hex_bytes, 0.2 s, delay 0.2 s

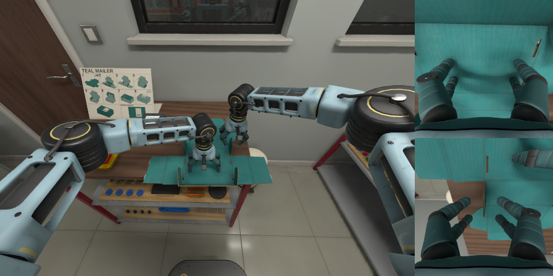R 108 465 442, 0 99 12, -100 0 0, 44, tips 19 -30 131, 19 30 131, -19 30 131, -19 -30 131. L -13 528 348, 0 100 0, -100 0 -1, 100, tips 18 58 131, 19 -58 131, -19 -58 131, -19 58 131. Base. Head 0 46. Camera 1293, 0 72 70, 100 0 0

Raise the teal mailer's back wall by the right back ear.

80A7FD8428008008009C68008008008008008008008008008008008008008008008008008001DD800800800800800800800800800800800800800800800800800
